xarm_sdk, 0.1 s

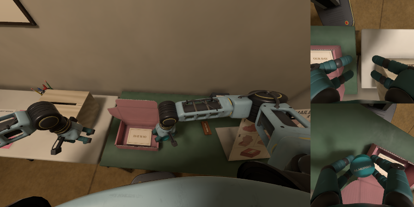R 320 -82 129, -1 -1 -100, -25 97 0, 34, tips 19 -25 130, 19 26 131, -19 28 131, -19 -27 131. L 340 298 172, 0 0 -100, 21 98 0, 36, tips 19 26 110, 19 -26 111, -19 -26 110, -19 26 110. Base. Head -8 55. Camera 125 -9 702, 57 -8 -82, -14 -99 0
right.set_servo_cartesian([319.9, -82.3, 129.3, -179.8, -0.4, -165.7])
right.set_gripper_position(262)
right.move_thumb(19.1, -24.7, 130.0)
right.move_index(18.6, 25.9, 130.5)
right.move_middle(-18.6, 27.9, 130.9)
right.move_ring(-18.6, -27.4, 130.8)
left.set_servo_cartesian([340.5, 297.8, 172.3, -179.9, 0.2, 168.1])
left.set_gripper_position(276)
left.move_thumb(18.6, 26.1, 110.4)
left.move_index(18.6, -26.3, 110.7)
left.move_middle(-18.6, -25.9, 110.3)
left.move_ring(-18.6, 26.2, 110.5)
base.move(0.0, 0.0, 0.0)
head.move(-7.9, 55.0)

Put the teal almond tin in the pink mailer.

right.set_servo_cartesian([334.5, -12.6, 131.9, -180.1, 0.1, -176.7])
right.set_gripper_position(149)
right.move_thumb(18.4, -13.6, 126.9)
right.move_index(19.6, 6.9, 124.6)
right.move_middle(-17.6, 4.9, 123.9)
right.move_ring(-17.6, -5.4, 123.8)
left.set_servo_cartesian([340.2, 297.9, 172.2, -179.9, 0.2, 168.1])
left.move_thumb(18.6, 26.2, 110.4)
left.move_index(18.6, -26.0, 110.3)
left.move_middle(-18.6, -25.8, 110.2)
left.move_ring(-18.6, 25.8, 110.4)
base.move(-0.1, -0.1, 0.0)
head.move(-7.8, 55.0)
